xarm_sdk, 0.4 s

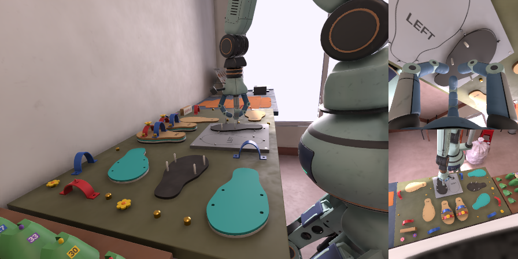R 265 -161 66, 2 -5 -100, 26 -96 5, 20, tips 0 -18 133, 16 9 133, -16 9 132. Base. Camera 161 571 254, 33 -90 -29, -94 -32 -8
arm.set_servo_cartesian([265.5, -161.1, 66.4, 177.2, -0.1, 15.1])
arm.set_gripper_position(120)
arm.move_thumb(0.0, -18.0, 132.7)
arm.move_index(15.8, 9.0, 132.8)
arm.move_middle(-15.6, 8.8, 132.3)
base.move(0.0, 0.0, 0.0)

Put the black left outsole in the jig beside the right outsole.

arm.set_servo_cartesian([268.8, -150.8, 66.1, 177.3, -0.1, 16.9])
arm.set_gripper_position(108)
arm.move_thumb(0.0, -17.7, 132.7)
arm.move_index(14.9, 8.1, 132.8)
arm.move_middle(-15.2, 8.9, 132.2)
